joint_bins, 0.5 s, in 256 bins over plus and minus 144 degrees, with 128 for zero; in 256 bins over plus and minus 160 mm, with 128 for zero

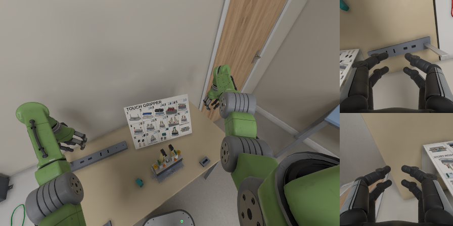R joints 21 60 27 1 146 106 35, 663 -421 202, 0 0 -100, -1 100 0, 22, tips 18 -19 146, 18 19 147, -18 19 146, -18 -19 146. L joints 25 2 79 30 65 -147 -55, 519 375 225, 2 -8 -100, 4 100 -8, 34, tips 18 25 147, 18 -25 147, -18 -25 147, -18 25 146. Torso joints 821. Base. Camera 113 -17 817, 66 -14 -74, -21 -98 0

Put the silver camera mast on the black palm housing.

128 128 128 128 128 128 128 44 128 128 128 128 128 128 128 128 128 128 128 128 135 145 111 124 119 136 125 70 128 128 128 128 128 128 128 128 128 128 128 128 128 128 128 128
